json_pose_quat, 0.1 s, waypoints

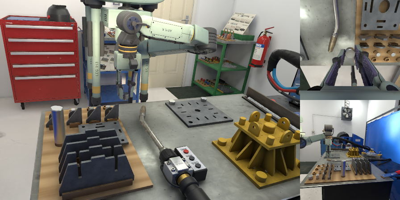R 531 -98 118, 0 -1 -100, -1 -100 1, 26. Base. Camera 1265 -314 432, -84 36 -40, 36 93 8
{"arm": {"position": [0.531, -0.098, 0.118], "rotation": [0.006, 1.000, -0.004, 0.000], "gripper": 0.026}, "base": [0.000, 0.000, 0.000]}

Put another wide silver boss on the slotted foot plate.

{"arm": {"position": [0.575, -0.007, 0.116], "rotation": [0.003, 1.000, -0.004, 0.001], "gripper": 0.000}, "base": [-0.001, 0.000, 0.000]}
